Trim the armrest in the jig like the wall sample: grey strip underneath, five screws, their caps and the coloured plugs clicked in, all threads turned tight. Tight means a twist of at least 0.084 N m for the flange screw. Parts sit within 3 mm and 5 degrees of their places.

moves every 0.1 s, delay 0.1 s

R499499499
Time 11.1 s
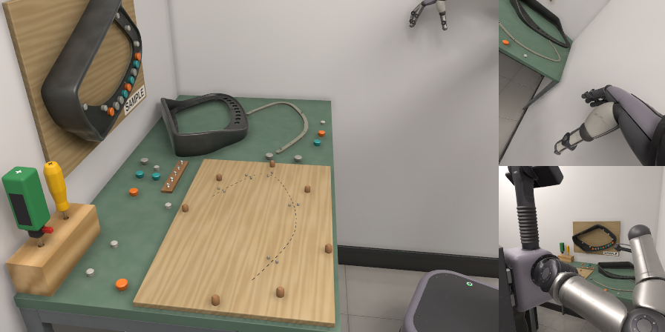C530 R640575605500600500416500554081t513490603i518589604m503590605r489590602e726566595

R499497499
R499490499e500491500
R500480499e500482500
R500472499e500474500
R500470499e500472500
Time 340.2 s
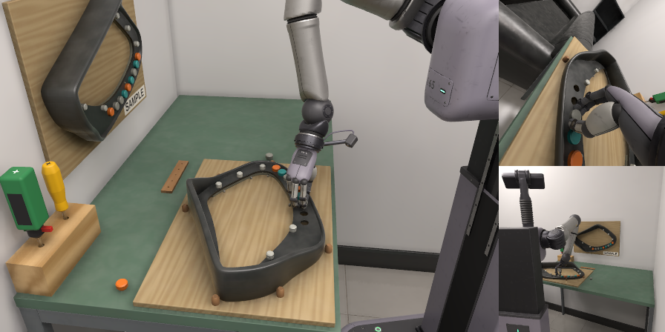C530 R528637452500600500453500412015t513525604i520552606m505552605r492536547e530522494

hold
hold
hold
R502500500
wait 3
Rt502507499i499496499m500497500
Rt501502500i500499500m500499500
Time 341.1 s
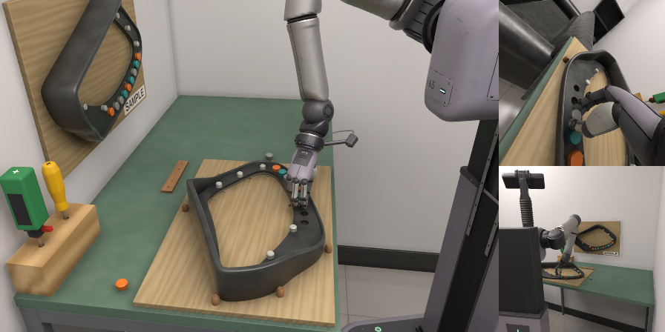C530 R528637452500600500453500412015t512525604i520552606m505552605r492536547e530522494

R501499500t500499500i500501500m500501500
Rt500498500i500502500m500502500
Rt500497500i500503500m500503500
Rt500496500i500504500m500504500
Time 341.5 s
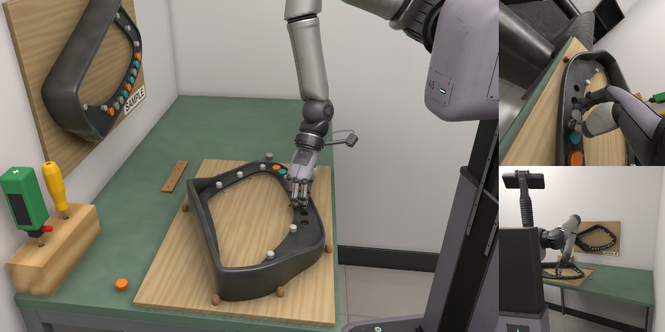C530 R529637452500600500453500412018t512524604i520553606m505554606r492536547e530522494

Rt500498500
hold
Ri500502500r500499503
Rr500499504
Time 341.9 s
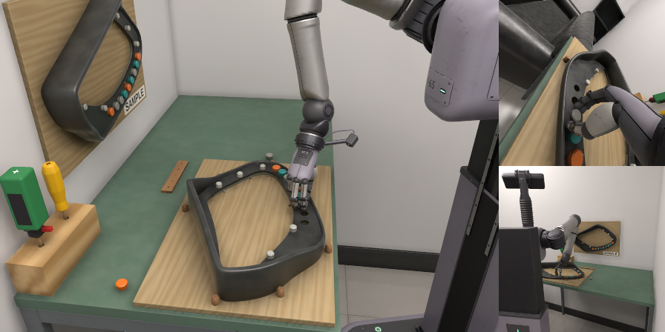C530 R529637453500600500453500412024t512521604i520557606m505558606r492536547e530522494

Rt500499500
hold
R500499499
R500493500
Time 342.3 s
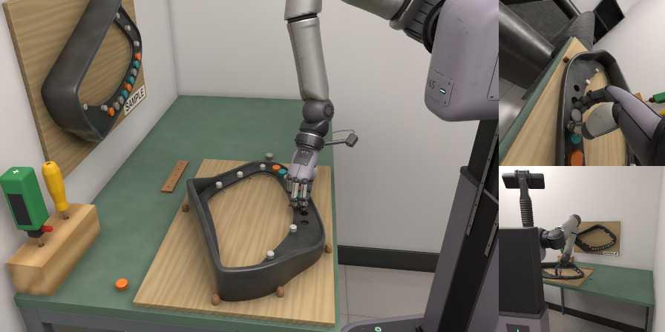C530 R529637453500600500453500412025t512520604i520558606m505558606r492535551e530522494

R499487504
R497486517500501500500
R493489532500502500500r500499502
R489494548500504500500r500499503
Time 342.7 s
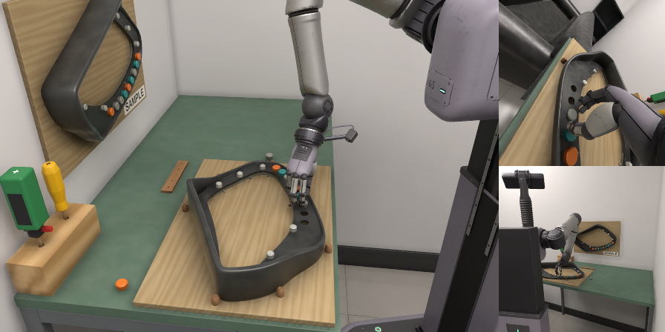C530 R528634454500600500453500412026t512520604i520559606m505558606r492535551e532519496

R486497559500505500500r500499503
R485498565501505500500r500500503
R486499566501505500500
R488499558501505500500r500500501
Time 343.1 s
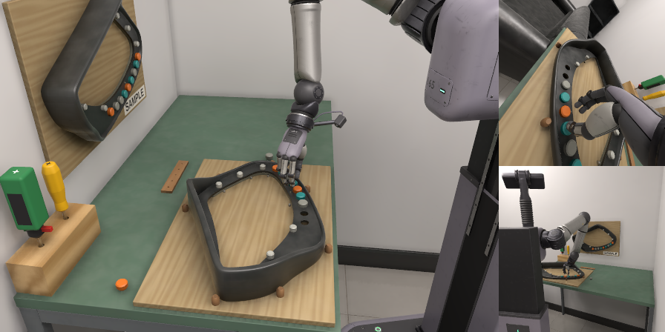C530 R523632472500600499449500414026t512520604i520559606m505558606r492534554e538518516

R490500548500504500500e546519562
R490500541501504501500e535513540
R489501544501504501500e511496508
R487500553501504501500e492483484
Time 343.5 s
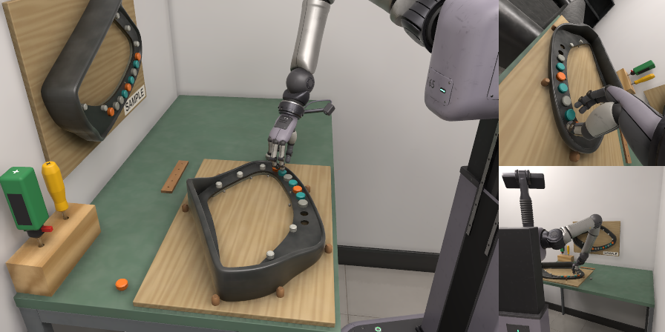C530 R519632490500600499444500417026t512520604i520559606m505558606r492534555e553523538

R486500559500504500500e484483477
R487501561500504499500e486493483
R489507552500504499500
R493514537
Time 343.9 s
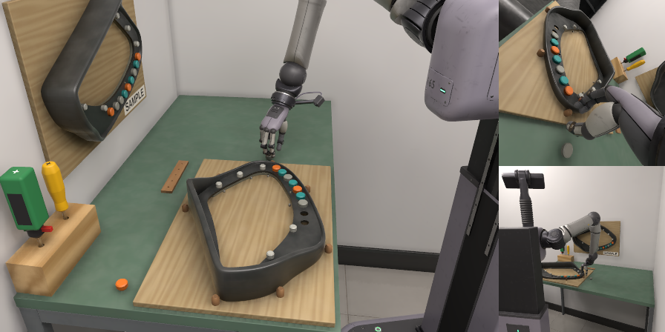C530 R515632509499600500440499420026t512520604i520559606m505558606r492534555e550519533

R496515521
R498510509
hold
hold
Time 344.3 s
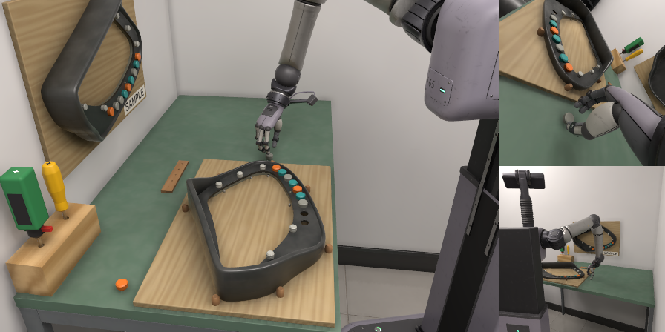C530 R512637519500600500438500421026t512520604i520559606m505558606r492534555e547523533

hold
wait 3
R500499498
hold
hold
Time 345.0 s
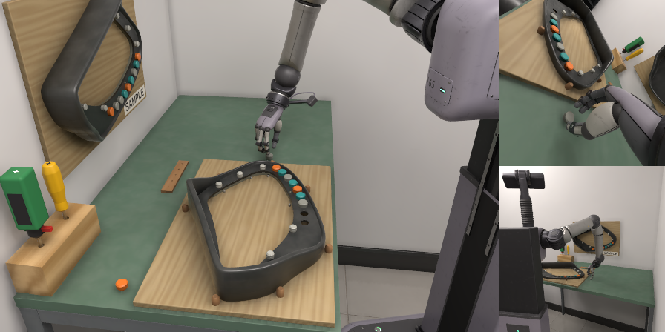C530 R512637519500600500438500421026t512520604i520559606m505558606r492534555e547523533

hold
R500504499
R500510500
R500513500
R500513500
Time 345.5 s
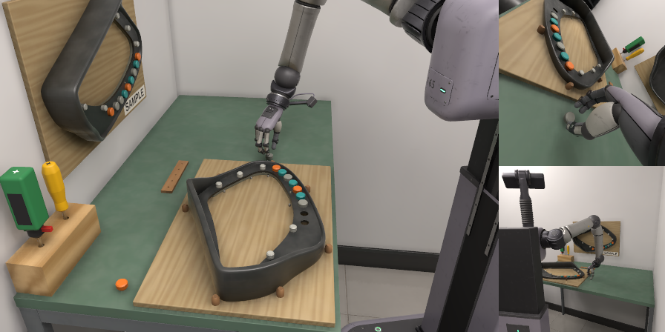C530 R512638519500600500438500421026t512520604i520559606m505558606r492534555e547524533

R500509499
hold
hold
hold
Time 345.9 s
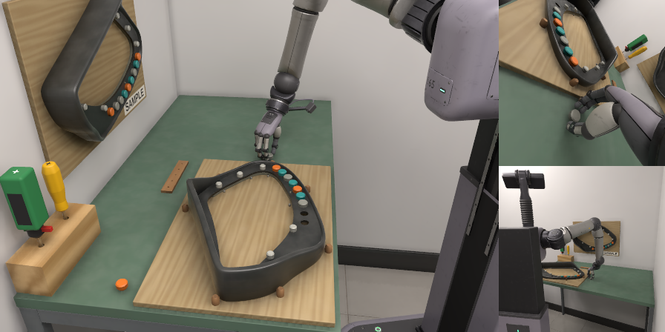C530 R512642519500600500438500421026t512520604i520559606m505558606r492534555e546528534

hold
Rt500505500i500493500m500494500
hold
Rt500505500i500493499
Rt500504500i500492499m500494499
Rt500502499i499497499m500498499
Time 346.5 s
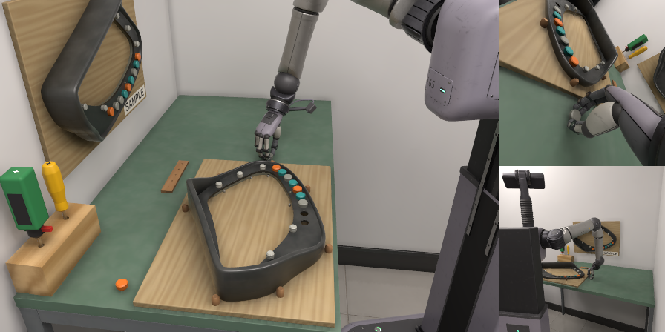C530 R512642519500600500438500421017t512523605i520553606m505553606r492534555e546528534

Rt501507498i499496499m500497498r500500499
Rt501510497m500497498r500500497
Ri499496499
Ri499495499m500496499
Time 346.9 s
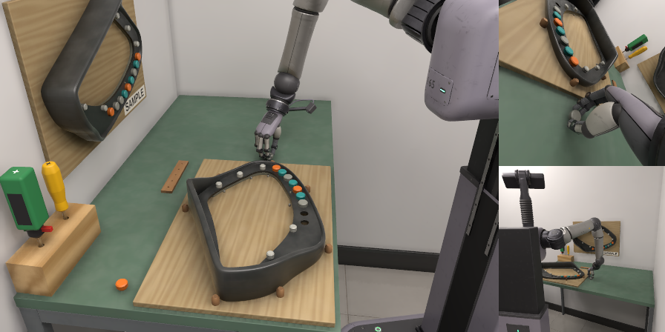C530 R512642519500600500438500421016t512524604i520551606m505552605r492534554e546528534

Rr500500498
R501495497r500500498
R502488493
R504480482i499495498r500500498e508482500
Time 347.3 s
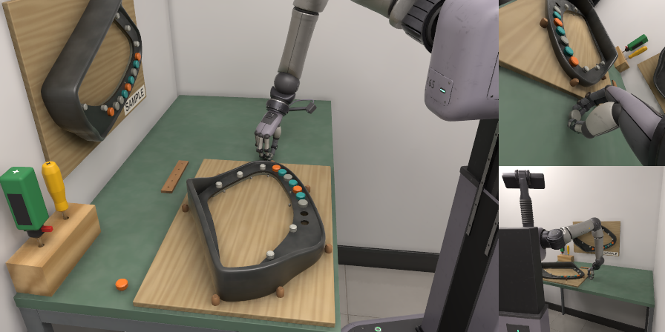C530 R512642519500600500438500421015t513524604i520551606m506552605r492534551e546528534

R507475467
R510474453500501500500
R512477445r500501498
R512483445500501500500e526504524
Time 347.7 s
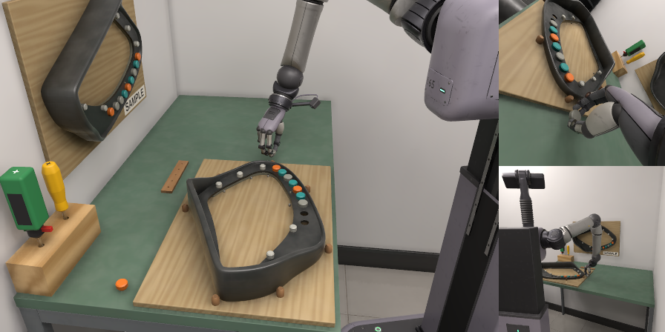C530 R514635510500600500438500422015t513524604i520551606m506552605r492534550e550521534

R511489453
R510494460
R509498465r500501499
R508499460
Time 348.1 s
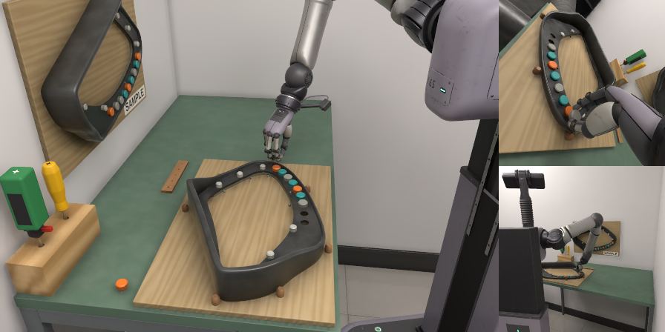C530 R517630494500600500437500422015t513524604i520551606m506552605r492535548e553520537

R510500452
R512500443500501500500
R514500438
R515500436
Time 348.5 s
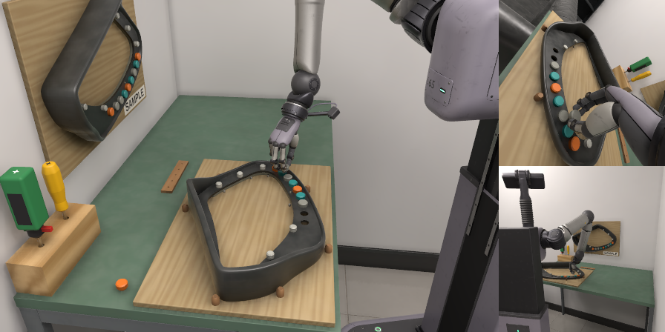C530 R520630479500600500437500422015t513524604i520551606m506552605r492536547e541515518

R516500437499501500500
R515501439
R513502442500501500500
R511506452500501500500
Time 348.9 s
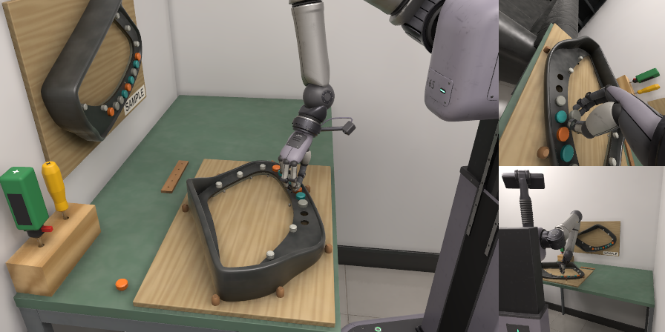C530 R525630458500600500437500423015t513524604i520551606m506552605r492536547e533515495

R508512467
R505514482
hold
hold
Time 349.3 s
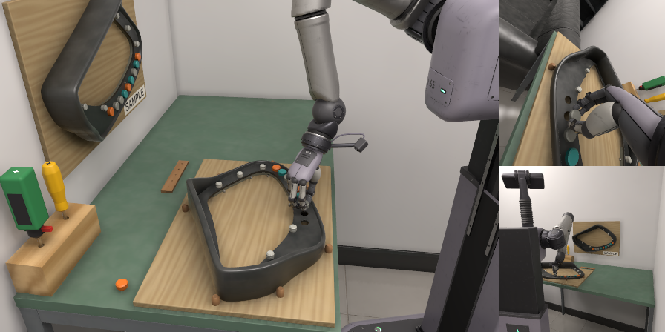C530 R528634445500600500436500423015t513524604i520551606m506552605r492536547e531518481

hold
hold
R500501500
R500503500
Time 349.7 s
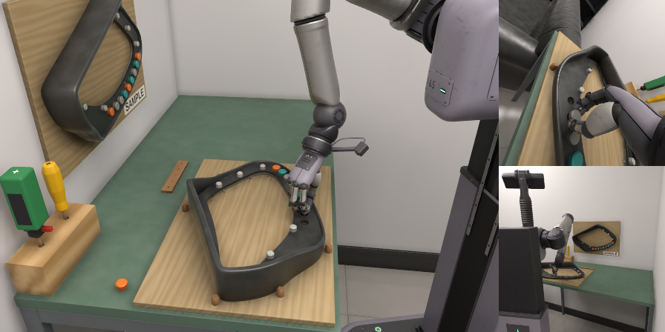C530 R529635445500600500436500423015t513524604i520551606m506552605r492536547e531520480

R500505500
R501505499
hold
hold
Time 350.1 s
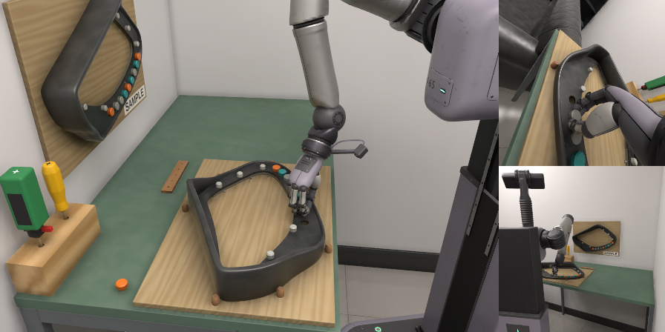C530 R528636445500600500436500423015t513524604i520551606m506552605r492536547e530521480

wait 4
R501500500
hold
hold
Rt500504499i500498499m500498499
R501499500t500499500i500499500m500499500
Rt500498500i500502500m500502500
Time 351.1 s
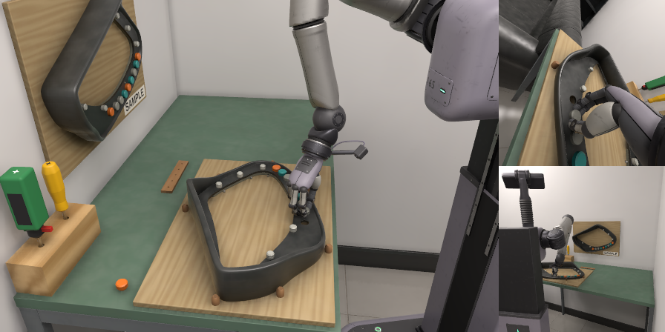C530 R528637445500600500436500423015t512524604i520551606m506552605r492536547e530522480

Rt500497500i500503500m500503500
Rt500496500i500504500m500504500
Rt500497500m500504500
Rt500499500i500503500
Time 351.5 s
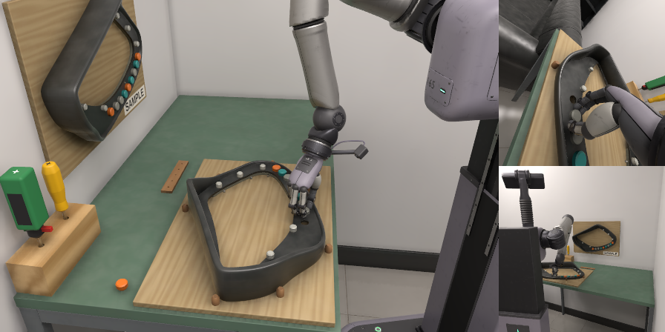C530 R529637445500600500436500423021t512521604i520554606m506555606r492536547e530522480

Ri500503500m500503500r500499504
Rr500498505
Rm500501500r500498506
R500496499r500499505
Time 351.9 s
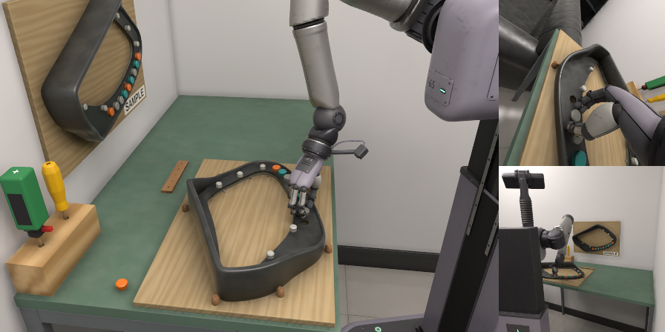C530 R529636445500600500436500423026t512520604i520558606m506559606r492535550e530522480

R498491500
R488484500500501500500
R472478501500502500500r500500501
R456474501500503500500
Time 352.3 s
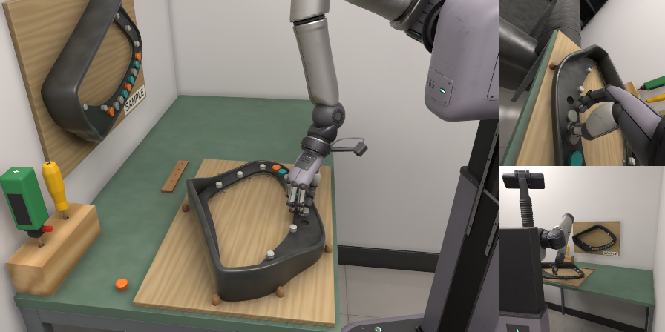C530 R527634445500600500436500423026t512520604i520559606m506559606r492534555e531519481

R445473502500504500500
R440473502500505500500
R438474503500505500500
R443476503500504500500
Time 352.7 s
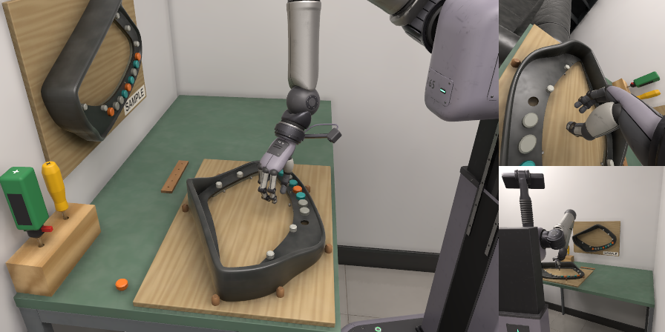C530 R511626445500600500433500426026t512520604i520559606m506559606r492534555e534512487

R453480502501503500500
R468486501
R484492500500501501500
hold
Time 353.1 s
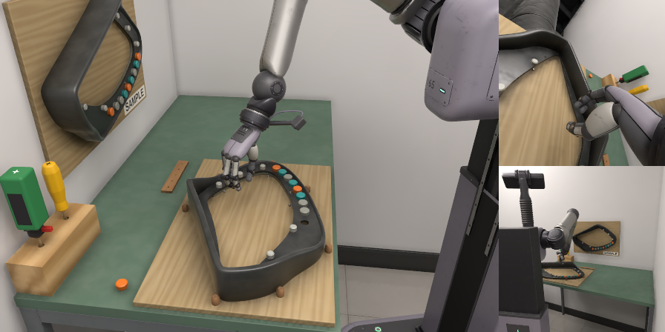C530 R494619446501600500430501429026t512520604i520559606m506559606r492534555e535512492

hold
hold
B501500501
B508504511
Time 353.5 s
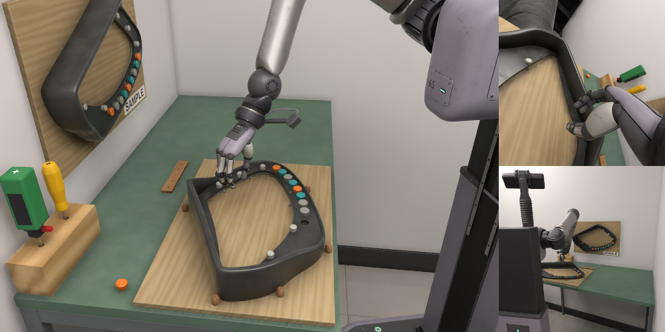C530 R492618446500600500429500429026t512520604i520559606m506559606r492534555e535512493

B521512528
B533520545
B540524555
R496502496 B540524556
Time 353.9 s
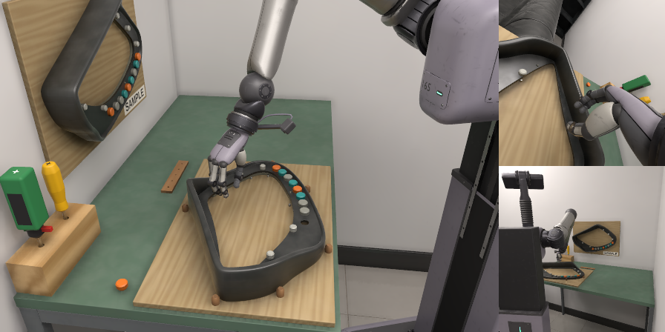C530 R487618432499600499435499424026t512520604i520559606m506559606r492534555e525512481

B534520546
B521513529
hold
hold
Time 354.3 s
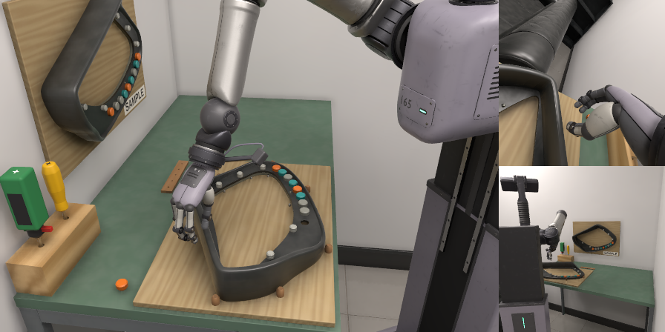C530 R476619402500600500446500416026t512520604i520559606m506559606r492534555e509512458

hold
hold
hold
hold
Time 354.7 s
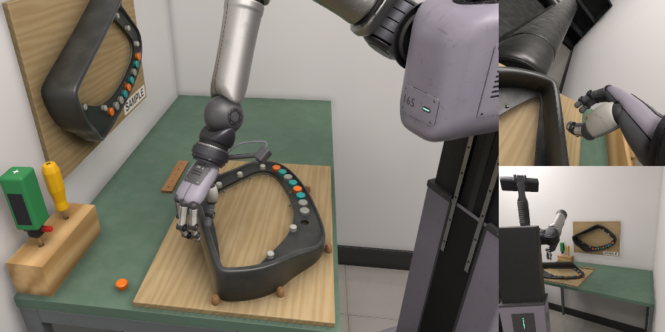C530 R478618404500600500446499416026t512520604i520559606m506559606r492534555e509512458

hold
hold
hold
hold
